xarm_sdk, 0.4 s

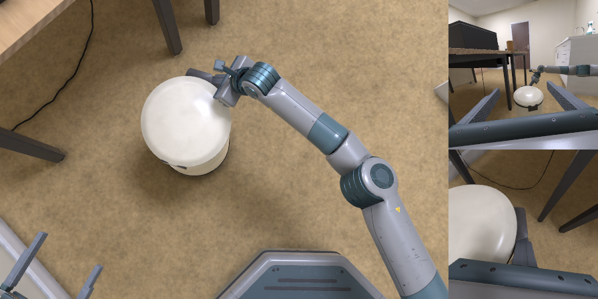R 767 287 346, 26 48 -84, 88 -47 0, 0. L 309 560 616, 88 -46 -7, -46 -89 9, 128. Camera 403 245 1474, 15 0 -99, 2 -100 0
right.set_servo_cartesian([766.6, 286.8, 345.5, 179.9, -33.1, 61.8])
right.set_gripper_position(0)
left.set_servo_cartesian([308.8, 560.4, 615.9, 129.1, -83.6, 23.5])
left.set_gripper_position(850)

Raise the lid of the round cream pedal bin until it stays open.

right.set_servo_cartesian([740.0, 294.9, 447.6, 180.0, -32.4, 63.5])
right.set_gripper_position(3)
left.set_servo_cartesian([309.0, 560.3, 615.8, 129.3, -83.6, 23.2])
